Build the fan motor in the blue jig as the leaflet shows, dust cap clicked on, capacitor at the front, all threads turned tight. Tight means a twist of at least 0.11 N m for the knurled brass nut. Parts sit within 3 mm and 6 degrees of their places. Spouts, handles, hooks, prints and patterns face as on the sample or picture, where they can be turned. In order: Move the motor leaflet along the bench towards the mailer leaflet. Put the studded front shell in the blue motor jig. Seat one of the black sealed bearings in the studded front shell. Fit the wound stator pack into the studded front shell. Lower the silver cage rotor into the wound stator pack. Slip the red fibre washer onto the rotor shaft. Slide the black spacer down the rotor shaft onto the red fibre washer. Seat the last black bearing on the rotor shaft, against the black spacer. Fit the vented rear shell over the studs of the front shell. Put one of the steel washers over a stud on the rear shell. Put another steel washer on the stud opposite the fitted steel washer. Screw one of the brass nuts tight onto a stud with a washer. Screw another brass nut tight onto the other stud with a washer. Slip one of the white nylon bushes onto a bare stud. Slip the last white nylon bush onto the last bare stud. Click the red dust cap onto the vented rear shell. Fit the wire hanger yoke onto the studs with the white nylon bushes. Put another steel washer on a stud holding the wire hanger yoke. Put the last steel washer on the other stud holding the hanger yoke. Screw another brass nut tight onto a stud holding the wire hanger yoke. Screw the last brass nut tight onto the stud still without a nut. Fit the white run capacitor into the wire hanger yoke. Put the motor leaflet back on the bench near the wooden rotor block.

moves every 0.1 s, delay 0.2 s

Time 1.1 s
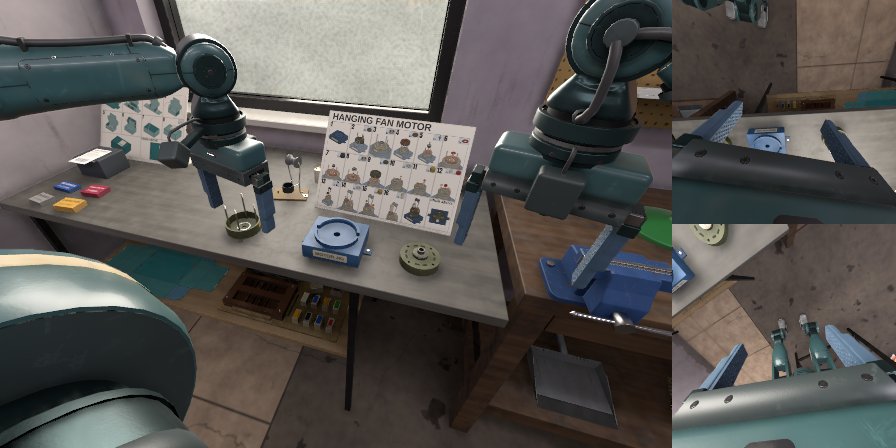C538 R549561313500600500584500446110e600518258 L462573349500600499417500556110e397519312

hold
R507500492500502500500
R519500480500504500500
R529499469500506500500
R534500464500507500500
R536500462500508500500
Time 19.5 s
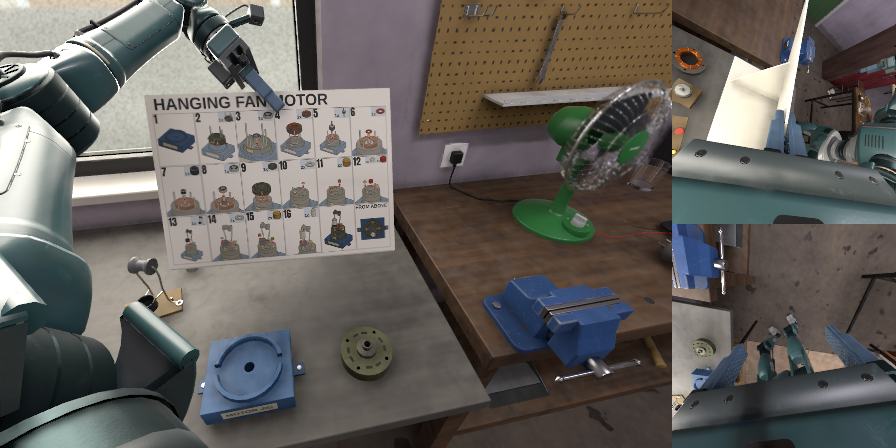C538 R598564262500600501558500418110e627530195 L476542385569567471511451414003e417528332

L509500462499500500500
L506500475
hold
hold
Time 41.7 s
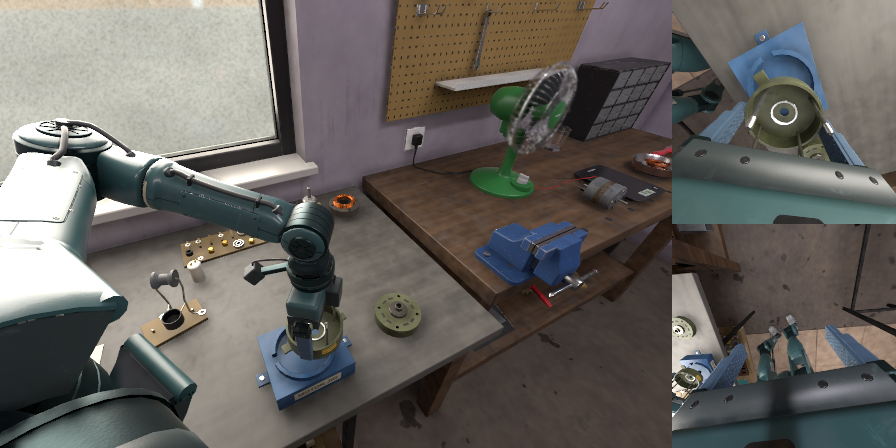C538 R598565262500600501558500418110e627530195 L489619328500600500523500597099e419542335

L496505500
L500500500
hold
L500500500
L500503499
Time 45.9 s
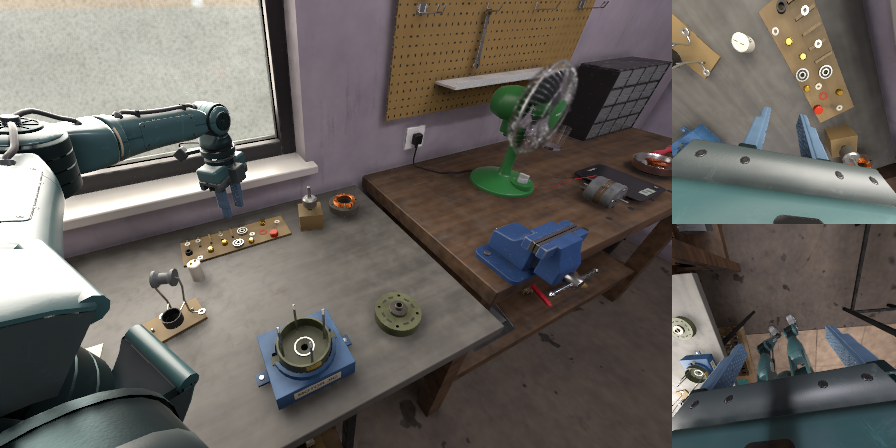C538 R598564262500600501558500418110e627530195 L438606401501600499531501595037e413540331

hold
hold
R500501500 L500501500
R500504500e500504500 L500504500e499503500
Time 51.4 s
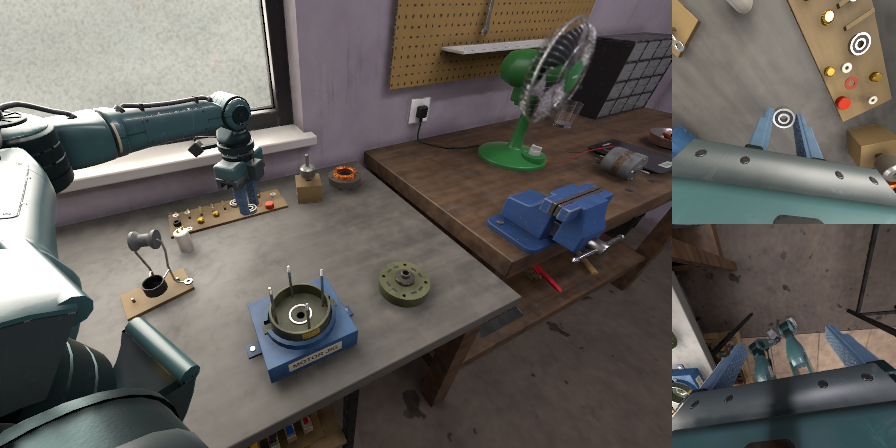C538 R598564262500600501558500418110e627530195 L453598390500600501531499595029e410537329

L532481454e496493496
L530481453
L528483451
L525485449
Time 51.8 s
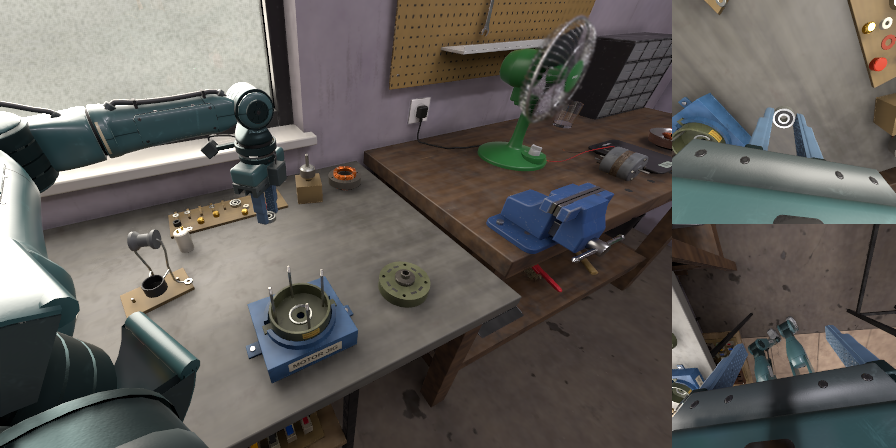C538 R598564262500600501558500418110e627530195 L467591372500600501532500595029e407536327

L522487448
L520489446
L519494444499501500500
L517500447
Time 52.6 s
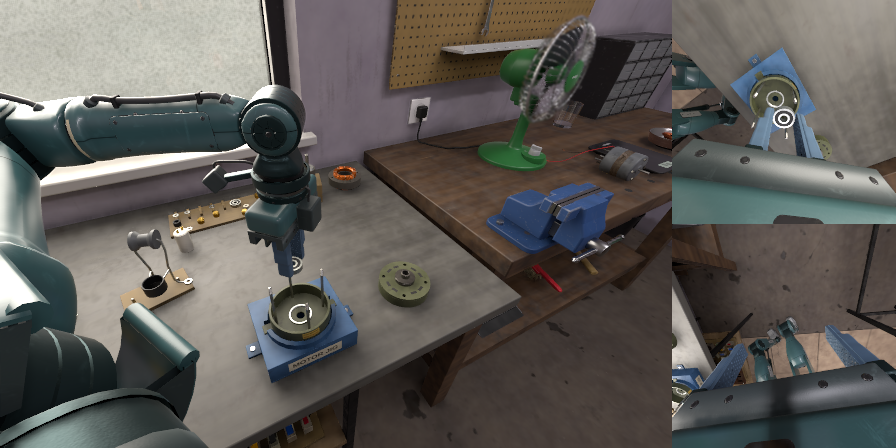C538 R598564262500600501558500418110e627530195 L484584331499600501533499595029e409533328

L501520499
hold
L500500500
hold
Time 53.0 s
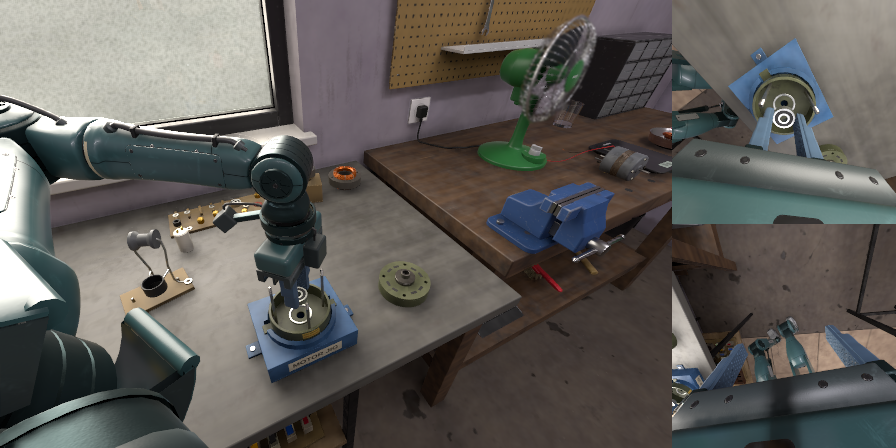C538 R598564262500600501558500418110e627530195 L485596327500600500533500595029e410534329

hold
hold
L500509501
L500518501
L500521500
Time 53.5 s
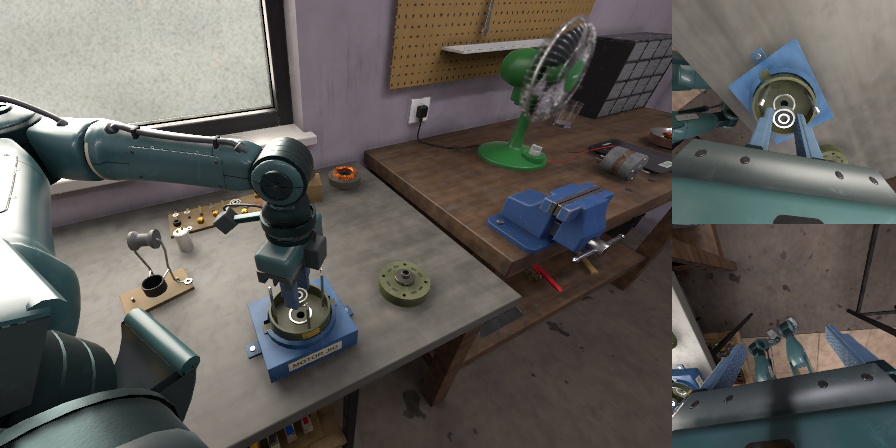C538 R598564262500600501558500418110e627530195 L485596327500600500533500595029e410534329

L500518500
L500513500
L500510500
L500508500
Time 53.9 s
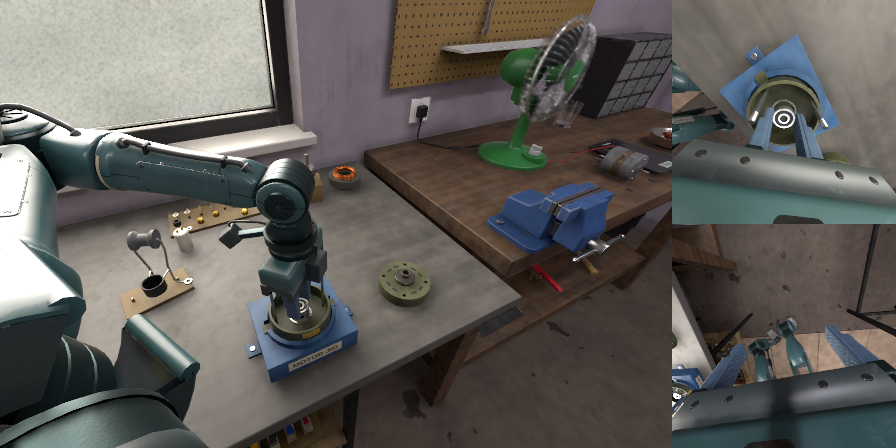C538 R598564262500600501558500418110e627530195 L485603328499600500533500595029e411537330

L500508500
L500510500
L500512500
L499512500
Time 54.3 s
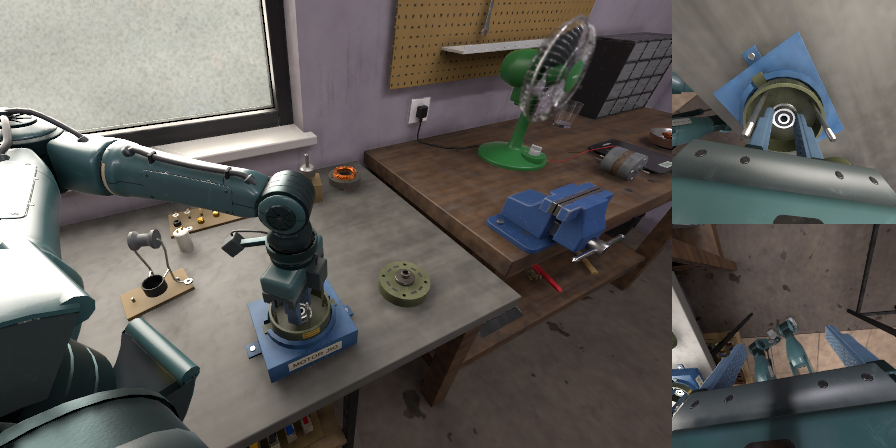C538 R598564262500600501558500418110e627530195 L485607328500600500533500595029e411538330

hold
hold
hold
L499506500
L499502500500500500510
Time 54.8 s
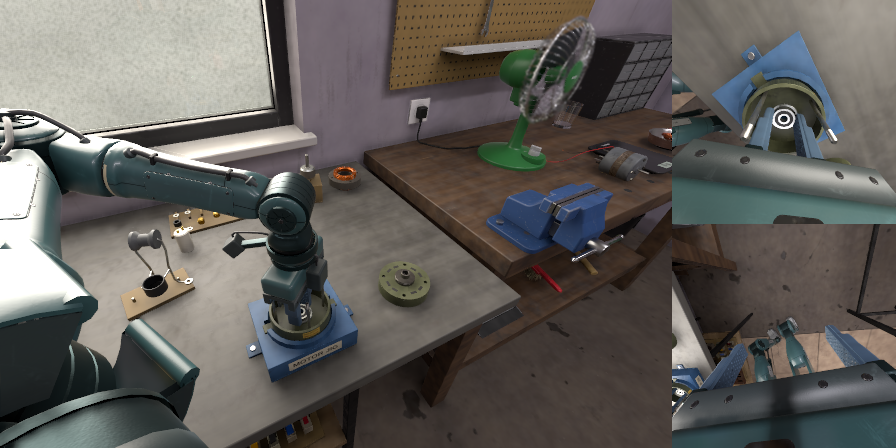C537 R598564262500600501558501418110e627530196 L485607328500600500533500595029e411538331

L499501500500500500506
L499501499
hold
L500499500
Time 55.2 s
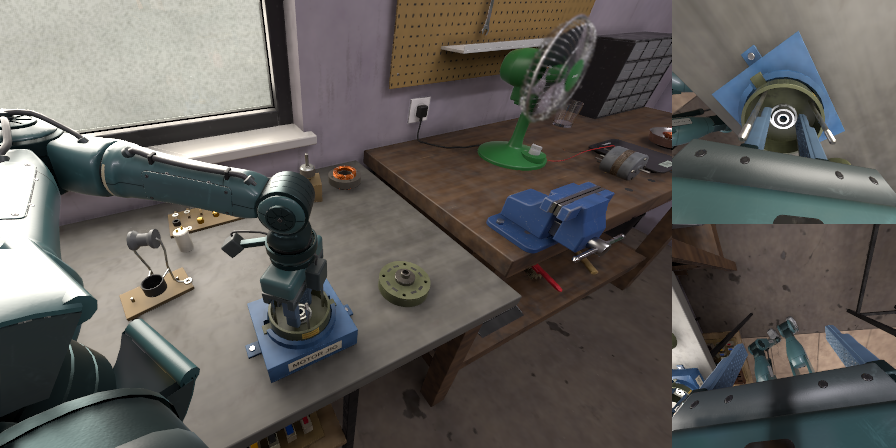C538 R598564262500600501558500418110e627530195 L485607328500600500533500595035e411538330

L500489500
L500476500
L500461500
L500452502500499500500e495484496
L497450510500496499500
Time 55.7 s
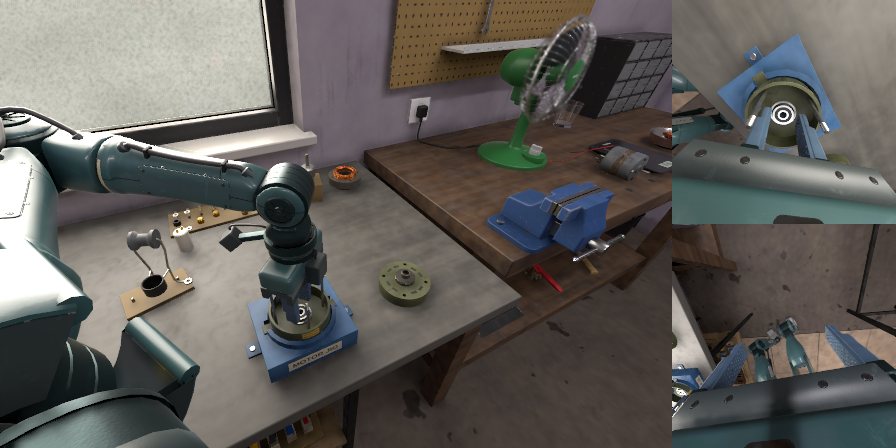C538 R598564262500600501558500418110e627530195 L485602327500600500533500595035e410537329

L494456519499492498540
L489472529498487496540
L487487538499484495540
L485495542499482495540
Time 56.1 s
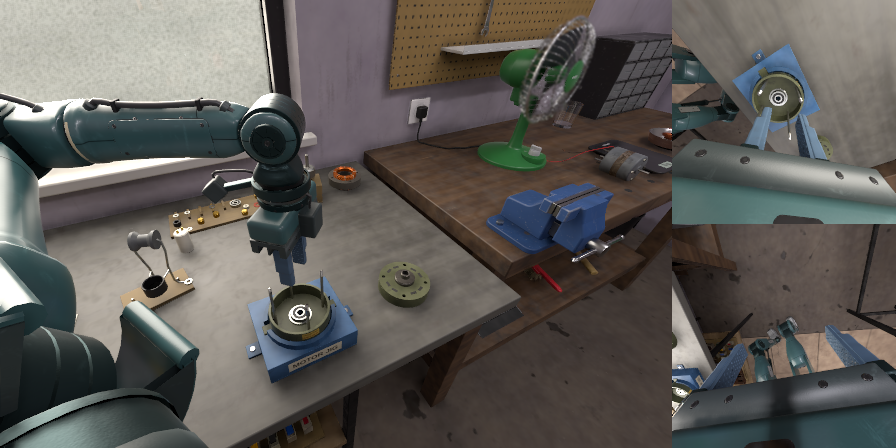C538 R598564262500600501558500418110e627530195 L483583332501600500527500596036e408532327

L485498542500482495540
L485498543500481495540
L485497543501481495538
L486497542501482495500
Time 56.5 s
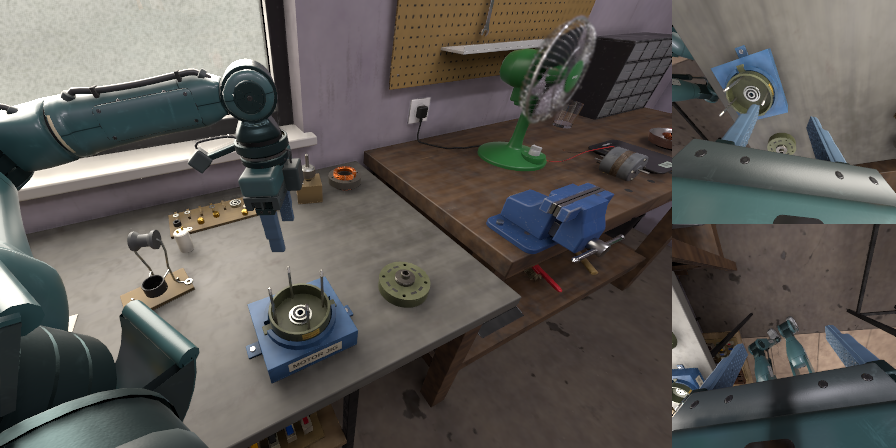C538 R598564262500600501558500418110e627530195 L478579348509600499503501600072e403535323

L486497542502482495500
L485497542502482495500
L485497542502481495500
L486498542502482496500
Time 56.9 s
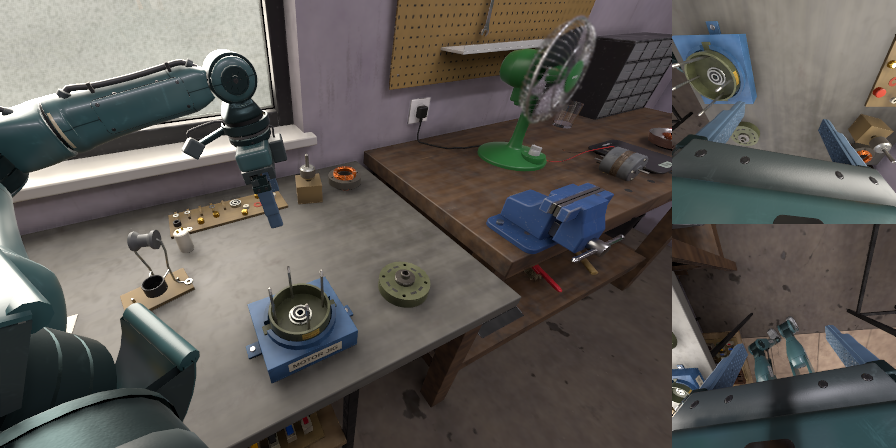C538 R598564262500600501558500418110e627530195 L472578366516599503476501597108e402536322

L486498542503482496500e505496504
L486497542503482496500e506493504
L485496542504481495500e507495506
L486496542504482496500
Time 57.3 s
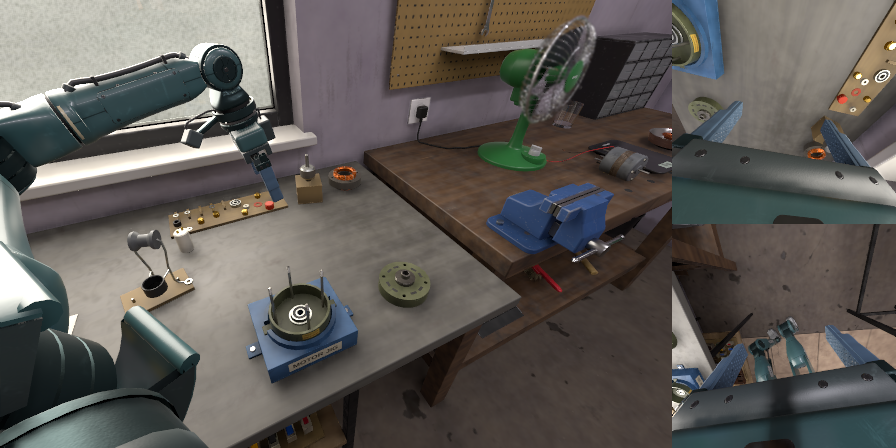C538 R598564262500600501558500418110e627530195 L466577383521597511451501587110e403536324

L486497542504482496500
L486498542504482496500
L486498541505482497500
L487503537504484498500
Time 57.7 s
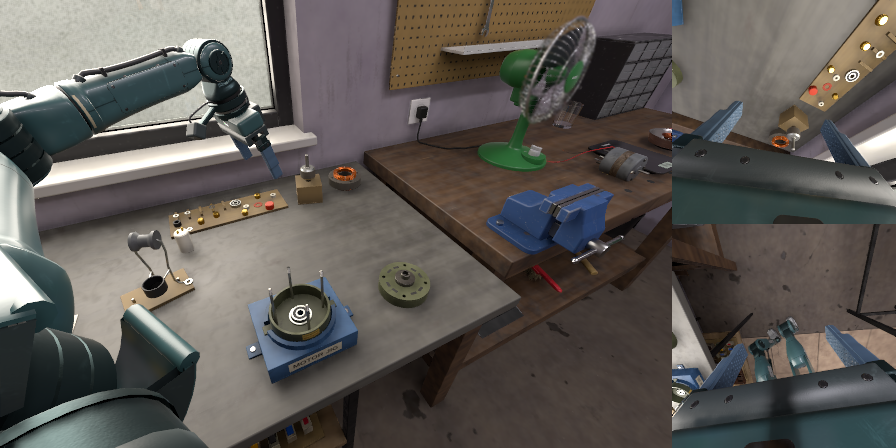C538 R598564262500600501558500418110e627530195 L459575401523595521430501572110e407534327

L490508531504487498500
L494507519503492499500
hold
hold
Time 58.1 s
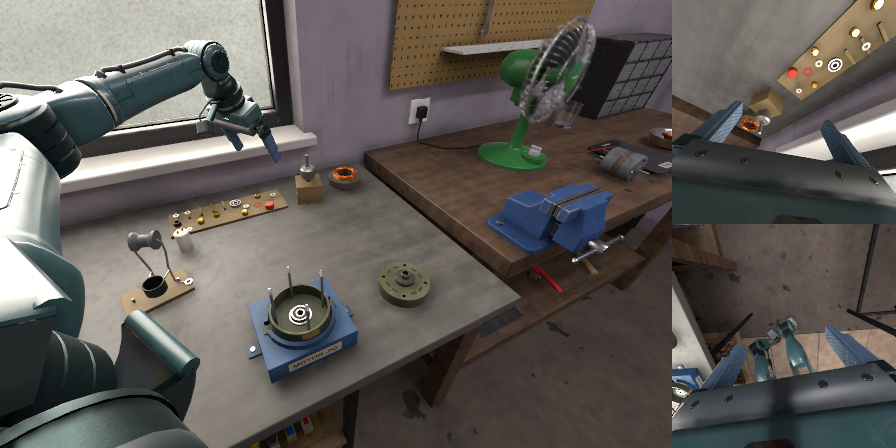C538 R598565262500600501558500418110e627530195 L454577417520593531415501553110e413534331

L500500499500500500500
R500500500
hold
B502499500
B510494500
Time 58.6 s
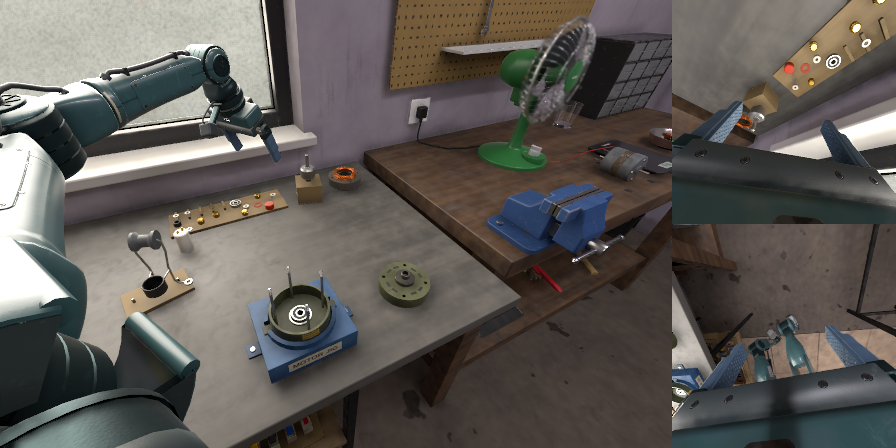C538 R598565262500600501558500418110e627530195 L453577418520592533414500551110e414534331

B522486500
B534479499
B543474499
B550470499
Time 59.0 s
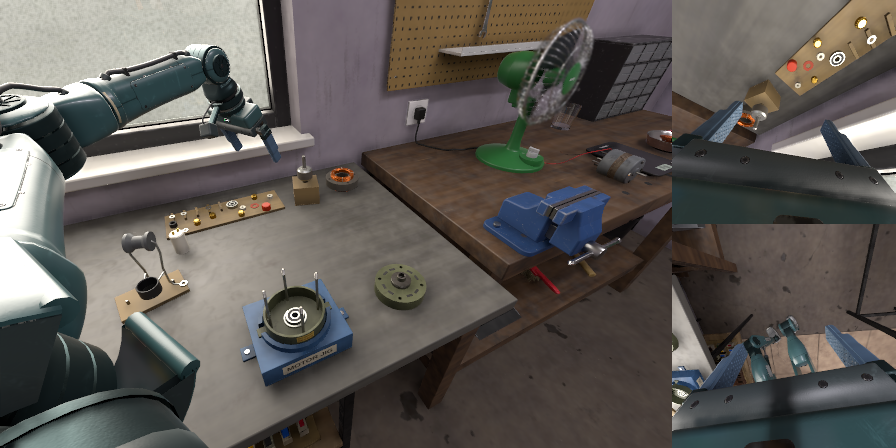C537 R599564262501600501558500418110e628530195 L454577419520592533414500551110e415534332

B555466499
B556465499
B554467499
B549470499
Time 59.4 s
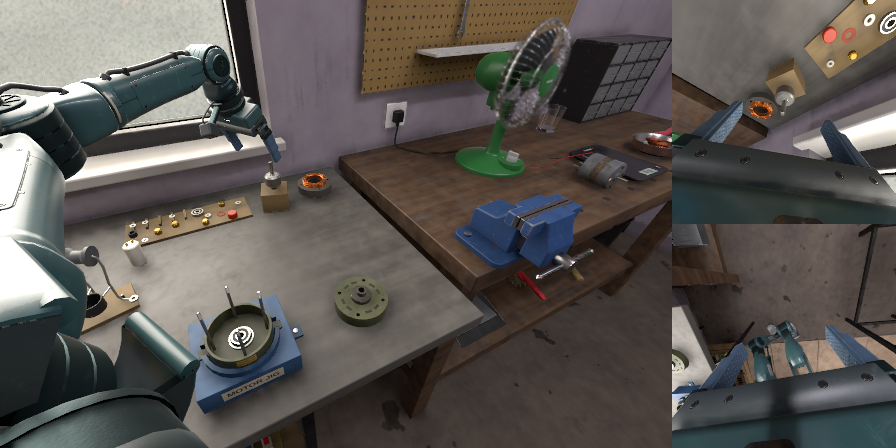C538 R598564262501600501558500418110e627530195 L454577418520592533414500551110e414534331

B541475500
B532480500
B522487500
B511494499
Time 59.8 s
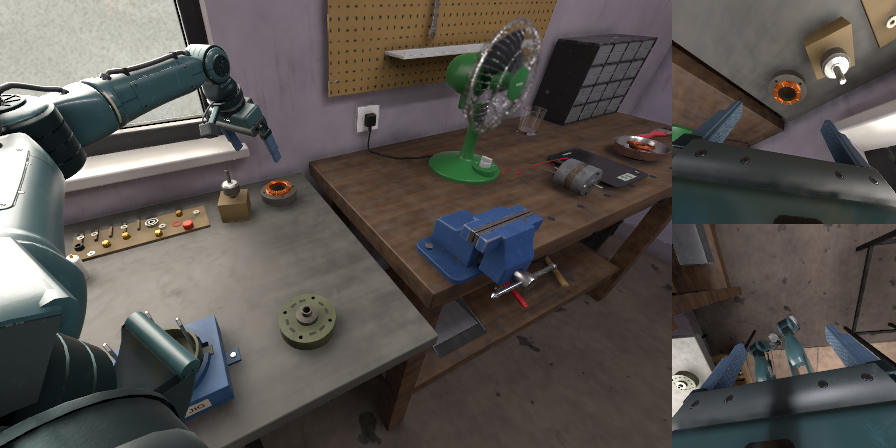C538 R598565262500600501558500418110e627530195 L453577418519592533414500551110e413534331

hold
hold
hold
hold
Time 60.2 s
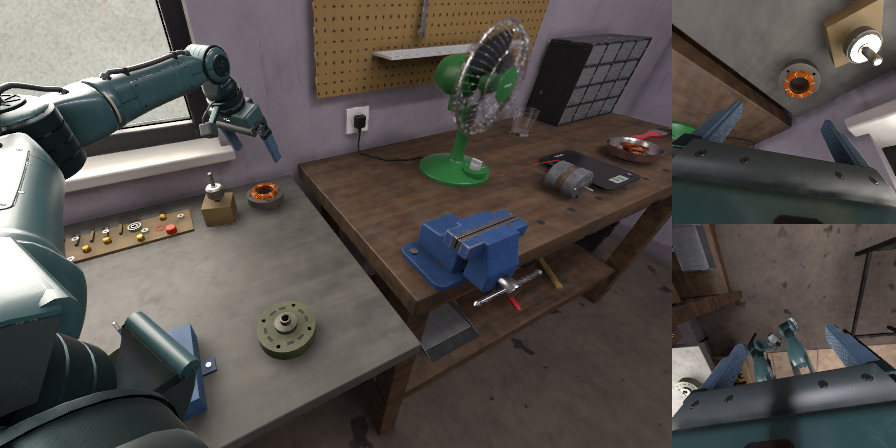C538 R598565262500600501558500418110e627530195 L453577418519592533414500551110e413534331

hold
hold
L498517508501497499500
L497535517502494499500
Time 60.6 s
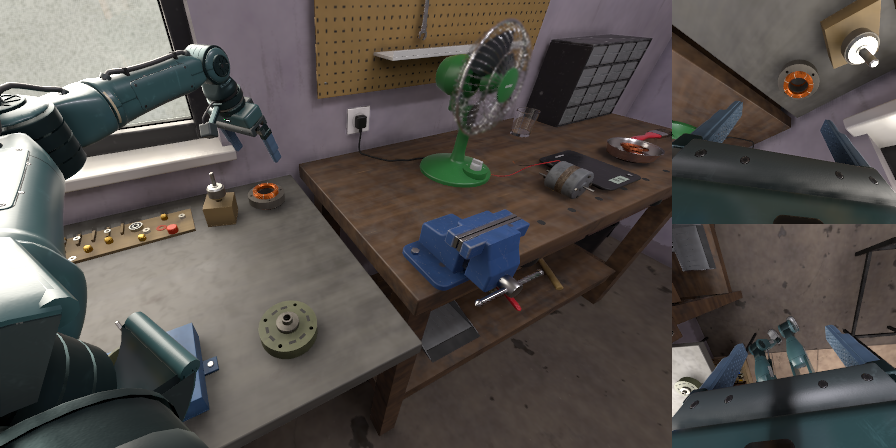C538 R598565262500600501558500418110e627530195 L453577418520592533414500551110e414534331

L496547523502492499500
L496549524502491499500
L497545519502492499500
L498536513502495499500
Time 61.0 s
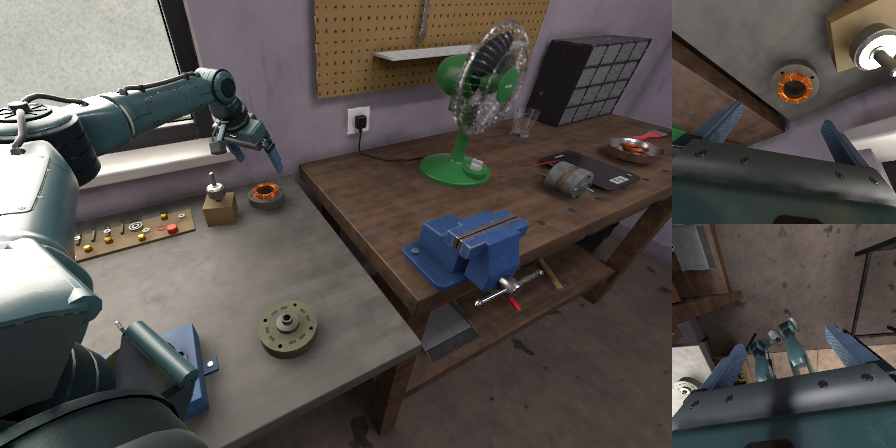C538 R598564262500600501558500418110e627530195 L452589424518591536411500545110e417537334

L498521507
hold
hold
hold
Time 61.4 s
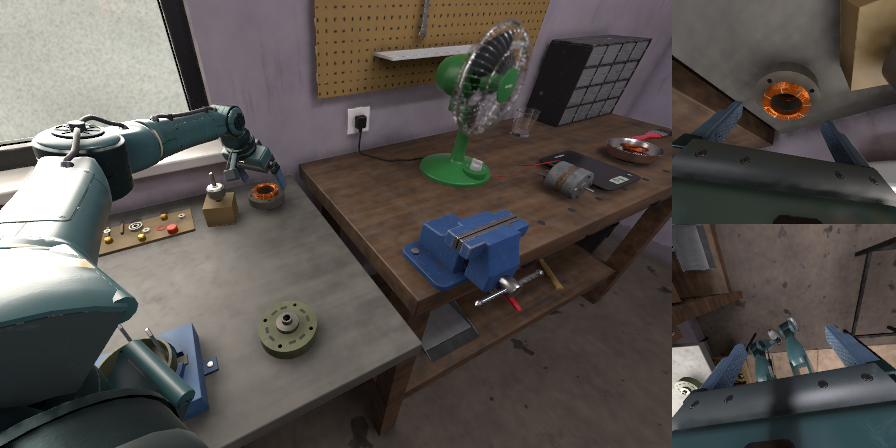C538 R598564262500600501558500418110e627530195 L451604430516591539407501538110e423544337

L500512500
L500525500e505505502
L500529499e505508502
L500524500
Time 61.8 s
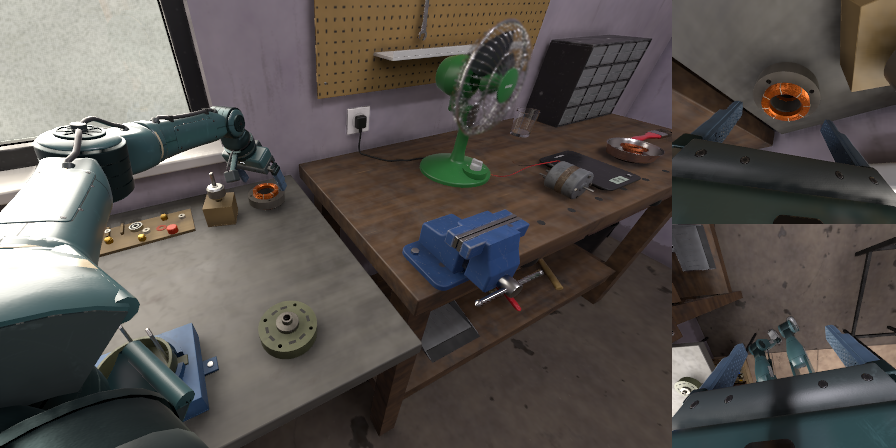C538 R598565262500600501558500418110e627530195 L451606430517590540407501538110e423544337

L500516499
L500507500
hold
L500500500
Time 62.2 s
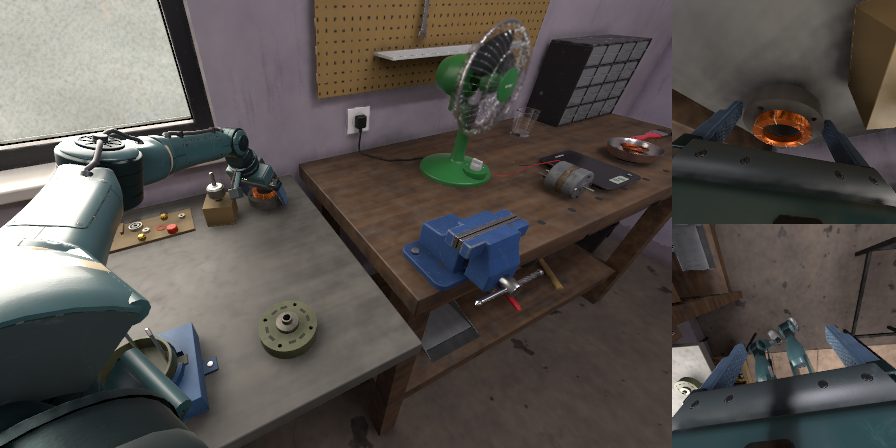C538 R598564262500600501558500418110e627530195 L451616430516590539407501538110e425547338

hold
L501500500500499500460
L500500500500499500460
L500500500500500500460
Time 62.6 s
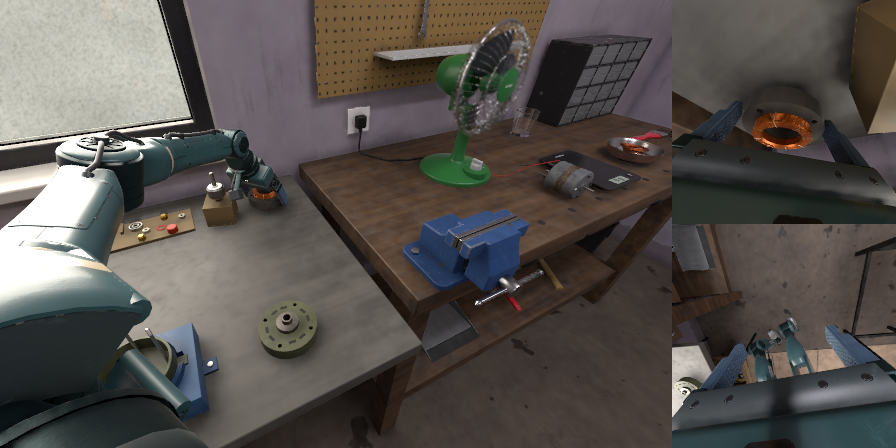C538 R598564262500600501558500418110e627530195 L451616430516590539407501537109e425548338

L500499500500501500460
L500499500500500500490
L500499500500500500490
L500499500500500500490
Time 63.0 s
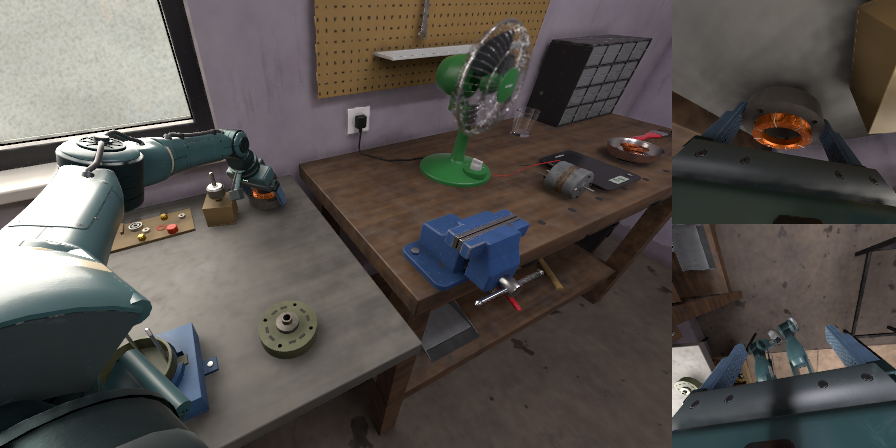C538 R598564262500600501558500418110e627530195 L451616430516590539407501537096e425548338

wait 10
L501483496500502500500
L502468490500504500500
L505461479500509500500
L508467468500515500500
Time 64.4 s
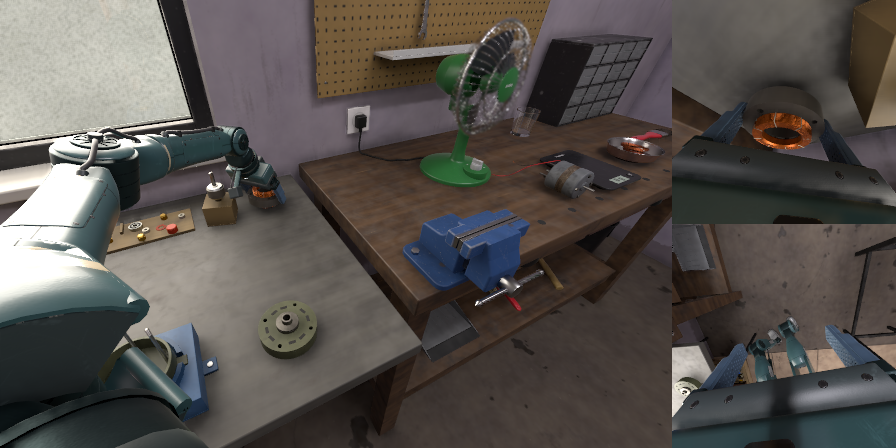C538 R598564262500600501558500418110e627530195 L452613429517591539408500539096e424547337

L510475463500518500500
L511481460500519500500
L512487460500519500500
L511490460500519500500
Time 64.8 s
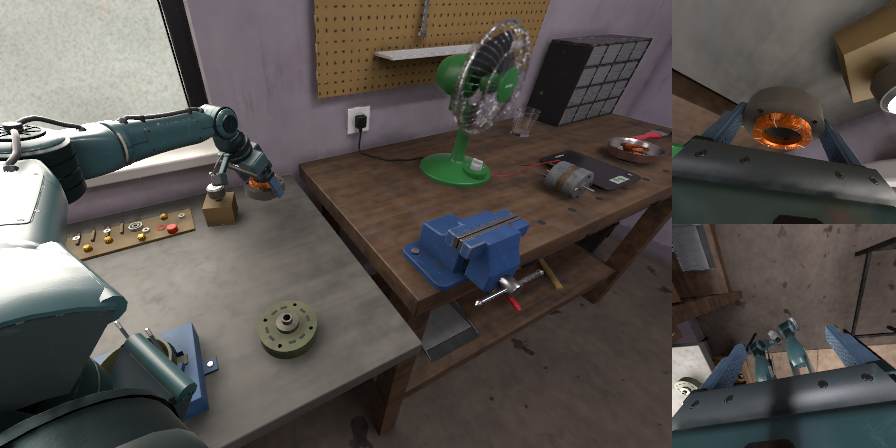C538 R598564262500600501558500418110e627530195 L455600416524591535418500557096e412541330

L511491460500519500500
L511492460500519499500
L512493460500519499500
L511494460499519500500
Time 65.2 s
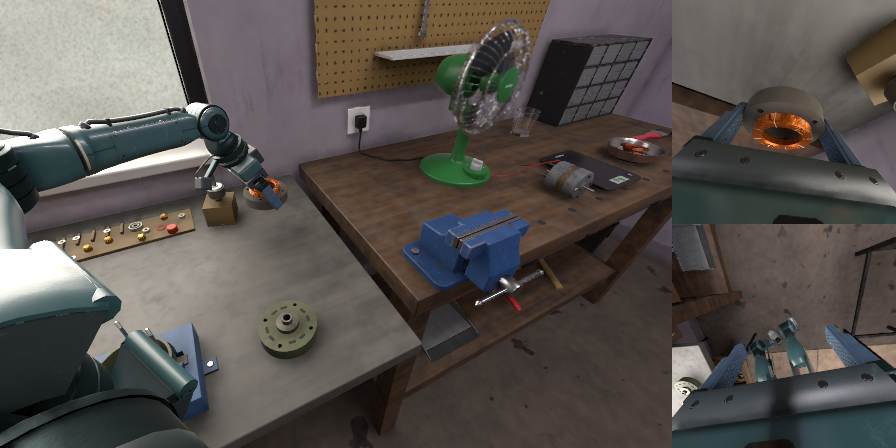C538 R598564262500600501558500418110e627530195 L459597399532591527436500577096e402541322

L511494461499519500500
L511493460500519500500
L511493460500518500500
L510495461500518500500
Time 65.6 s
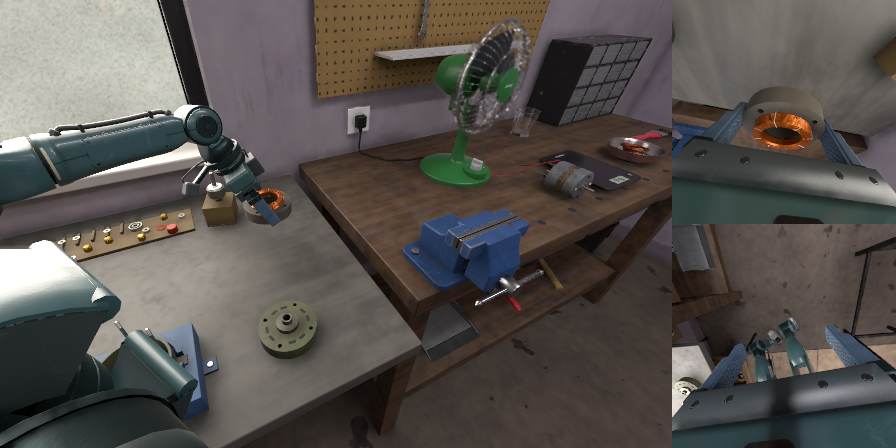C538 R598564262500600501558500418110e627530195 L464594383539591517459500591096e396542316

L510500465499517499500
L508505470499514500500
L504505482500508500500
hold
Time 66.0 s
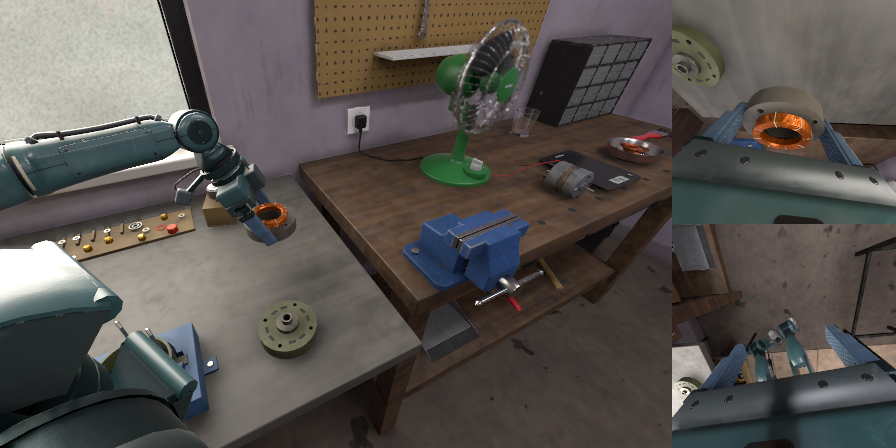C538 R598564262500600501558500418110e627530195 L468593368542591507483500599096e392543311

L500499500
hold
hold
hold
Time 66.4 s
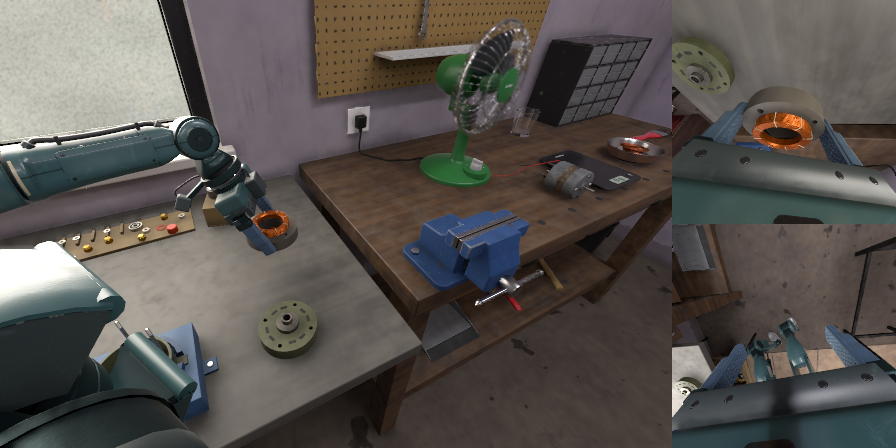C538 R598564262500600501558500418110e627530195 L469595365542591505488500599096e391543310

B497502505
B489509518
B477517536
L497499499500500499500 B467524553
B461527562
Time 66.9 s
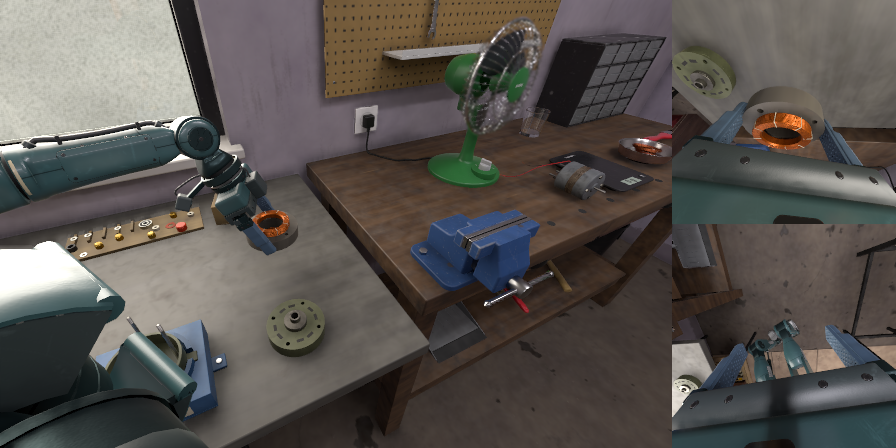C538 R598565262500600501558501418110e627530193 L469595365541591505488500599096e393543312

L499498499 B461527563
B466524555
B475518541
B487509522
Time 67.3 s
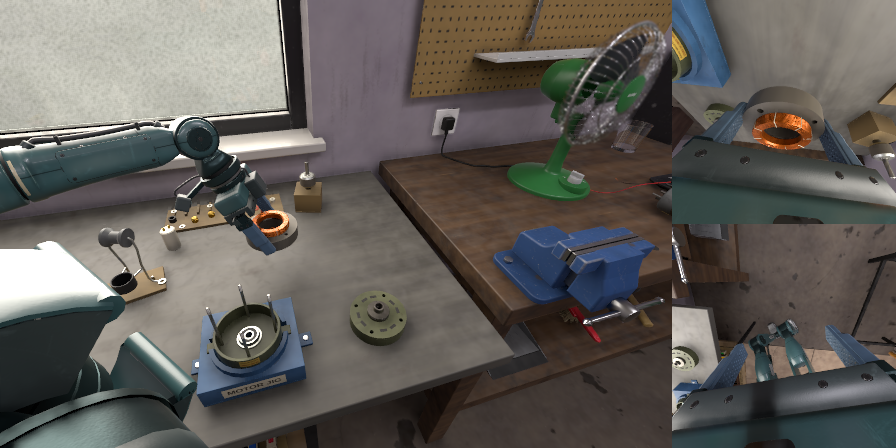C538 R598564262500600501558500418110e629530193 L469595365542591505488500599096e396543313

hold
hold
hold
hold
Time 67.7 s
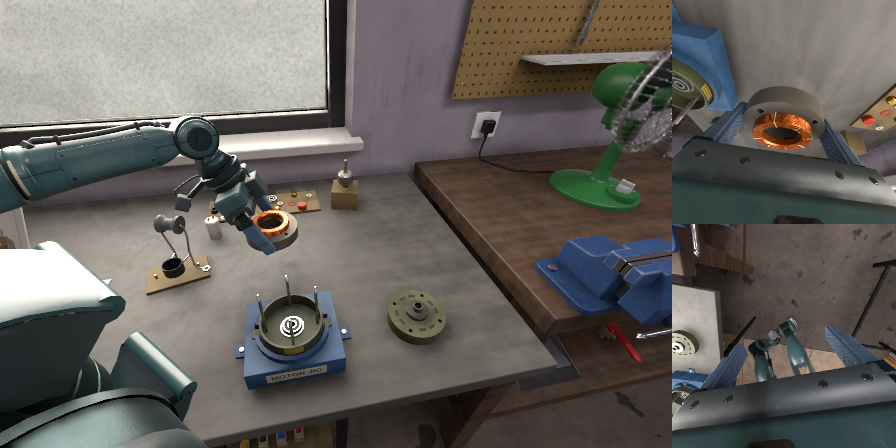C538 R598564262501600501557500418110e627530195 L469594365542591505488500599096e391543310

hold
hold
L501497498500501500500
L503488488500506500500
L507478476500511500500
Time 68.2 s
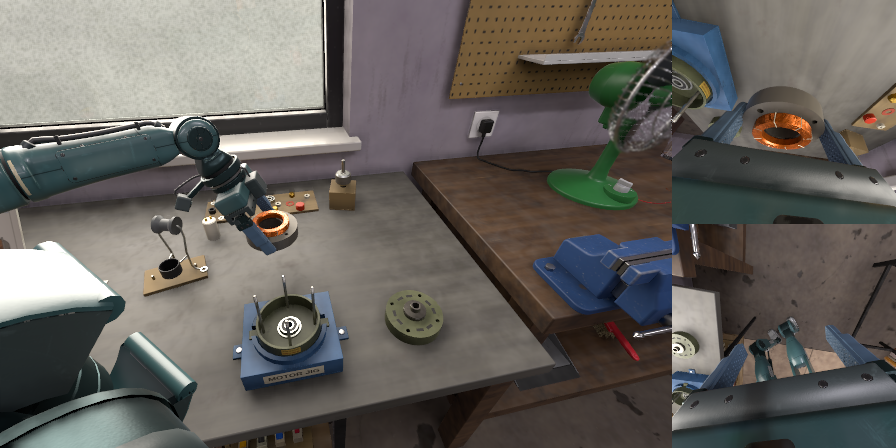C538 R598564262500600501558500418110e627530195 L469595365542591505488500599096e391543310

L509473467500515500500
L511473463500517500500
L511477462500518500500
L511481462500518499500
